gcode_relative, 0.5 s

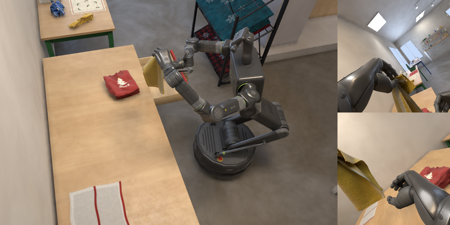R 578 58 1057, 39 91 -11, 92 -38 14, 24, tips 16 27 125, 21 66 126, 4 67 125, -12 67 122, -27 69 109. L 598 154 1294, 27 -74 -62, -22 58 -79, 2, tips 17 -42 123, 21 -59 125, 4 -58 125, -13 -54 122, -27 -56 109. Base. Camera 651 1399 2383, -6 -62 -78, -100 3 6

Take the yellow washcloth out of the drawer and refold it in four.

T1 G91 G1 X4.7 Y14.0 Z1.4 A-0.1 B0.0 C1.0 S24.4
T2 G91 G1 X0.1 Y1.9 Z0.2 A-0.1 B0.1 C-1.0 S0.0
T2 M100 (thumb) -0.1 -1.3 0.3
T2 M100 (index) -0.1 1.1 0.3
T2 M100 (middle) -0.4 1.1 0.1
T2 M100 (ring) 0.0 0.9 0.0
T2 M100 (little) -0.1 1.0 0.0
